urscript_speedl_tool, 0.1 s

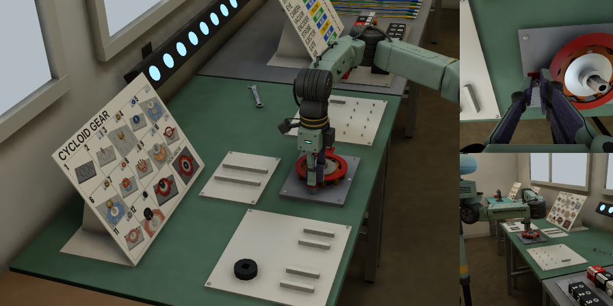R 152 857 1291, 0 100 0, 41 0 91, 11. Base. Camera 912, -3 52 86, 100 6 0

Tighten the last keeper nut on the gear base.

speedl(in_tool([0.002, -0.004, 0.002, 0.09, -0.05, 1.97]), a=5)
rq_move(237)
set_base([0.000, 0.000, 0.00])
